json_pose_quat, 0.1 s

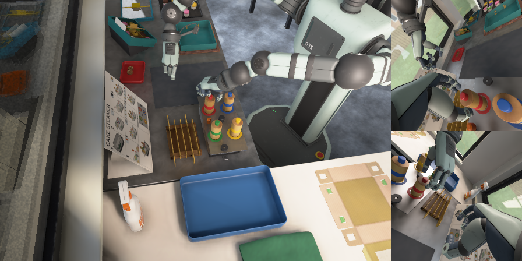R 604 -223 200, -1 -1 -100, 59 80 -1, 23, tips 14 14 90, 14 64 92, 6 37 62, -8 33 55. L 536 -86 170, -2 -1 -100, -47 88 0, 46, tips 13 -9 104, 20 -68 106, 5 -67 105, -9 -35 50. Base. Camera 968 436 929, -33 -46 -82, -84 54 4
{"right": {"position": [0.604, -0.223, 0.200], "rotation": [0.003, -0.312, -0.950, 0.004], "gripper": 0.023, "thumb": [0.014, 0.014, 0.090], "index": [0.014, 0.064, 0.092], "middle": [0.006, 0.037, 0.062], "ring": [-0.008, 0.033, 0.055]}, "left": {"position": [0.536, -0.086, 0.170], "rotation": [0.012, 0.243, -0.970, 0.004], "gripper": 0.046, "thumb": [0.013, -0.009, 0.104], "index": [0.020, -0.068, 0.106], "middle": [0.005, -0.067, 0.105], "ring": [-0.009, -0.035, 0.050]}, "base": [0.000, 0.000, 0.000]}

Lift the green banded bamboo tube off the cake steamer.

{"left": {"position": [0.543, -0.062, 0.200], "gripper": 0.052, "thumb": [0.013, -0.007, 0.105], "index": [0.020, -0.072, 0.106], "middle": [0.005, -0.071, 0.105], "ring": [-0.008, -0.034, 0.054]}}
